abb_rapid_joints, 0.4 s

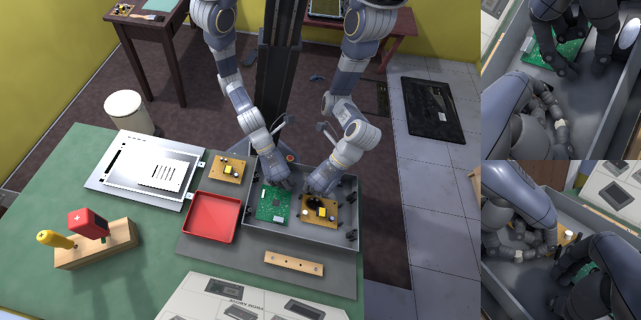R joints 45 -11 -67 109 11 -56 6, 401 53 869, 4 46 -89, 95 27 18, 15, tips 15 32 124, 24 62 125, 6 62 125, -10 40 66, -22 39 60. L joints 19 7 -21 110 23 -92 -36, 411 130 857, -7 7 -100, -71 70 10, 2, tips 18 -35 107, 19 -58 108, 7 -45 63, -10 -43 56, -22 -42 51. Torso joints 600. Base. Camera 760 -86 1576, -52 -3 -86, -8 100 1
T_ROB_R: MoveAbsJ [44.8,-11.4,-67.0,109.4,10.9,-55.5,5.6], vmax, fine, tool0;
T_ROB_R: g_MoveTo 15.0;
T_ROB_R: Set_thumb [15.1,32.0,124.0];
T_ROB_R: Set_index [23.8,61.8,125.2];
T_ROB_R: Set_middle [6.2,62.2,125.2];
T_ROB_R: Set_ring [-9.9,40.1,66.0];
T_ROB_R: Set_little [-21.7,39.0,59.6];
T_ROB_L: MoveAbsJ [18.5,7.3,-20.9,109.5,22.9,-91.6,-35.7], vmax, fine, tool0;
T_ROB_L: g_MoveTo 1.5;
T_ROB_L: Set_thumb [18.2,-35.0,106.7];
T_ROB_L: Set_index [18.8,-58.4,107.7];
T_ROB_L: Set_middle [6.5,-44.6,62.8];
T_ROB_L: Set_ring [-10.5,-42.9,55.7];
T_ROB_L: Set_little [-22.1,-41.9,51.0];
Set_torso [600.3];
Set_base [0.0,0.0,0.0];

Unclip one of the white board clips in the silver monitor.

T_ROB_R: MoveAbsJ [44.6,-11.7,-66.6,108.2,10.9,-54.8,4.8], vmax, fine, tool0;
T_ROB_R: g_MoveTo 28.7;
T_ROB_R: Set_thumb [4.2,18.3,125.1];
T_ROB_R: Set_index [24.1,62.1,125.5];
T_ROB_R: Set_middle [6.2,62.4,125.9];
T_ROB_R: Set_little [-21.5,39.0,59.6];
T_ROB_L: MoveAbsJ [18.5,7.4,-21.0,109.5,22.9,-91.7,-35.6], vmax, fine, tool0;
T_ROB_L: g_MoveTo 3.2;
T_ROB_L: Set_thumb [18.1,-33.3,106.7];
T_ROB_L: Set_index [18.6,-59.9,107.7];
T_ROB_L: Set_middle [6.5,-44.8,63.5];
T_ROB_L: Set_ring [-10.7,-43.2,55.3];
T_ROB_L: Set_little [-21.6,-41.6,51.4];
Set_base [0.1,-0.2,0.0];
